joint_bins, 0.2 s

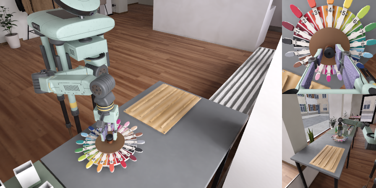R joints 77 105 -76 95 -73 102 75, 676 -227 87, 0 0 -100, -79 -61 0, 34. Torso joints 550. Base. Camera 1204 -535 690, -61 57 -55, 68 73 -1

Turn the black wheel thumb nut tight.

128 128 128 128 128 128 42 72 128 128 128 128
